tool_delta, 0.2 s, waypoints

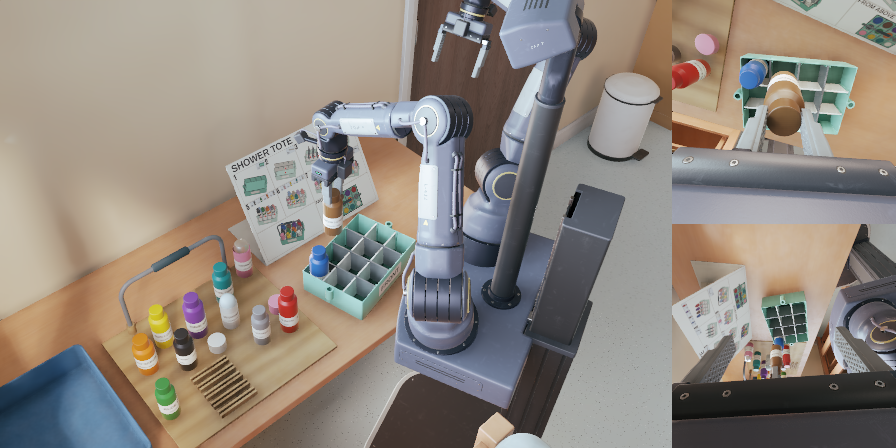R 302 942 1546, -24 92 -30, 77 0 -64, 110. L -13 1126 1257, 0 100 1, 57 0 82, 35. Base. Camera 1412, 0 70 72, 100 0 0

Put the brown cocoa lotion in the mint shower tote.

R500500500 L499501537500500500488 B500500500
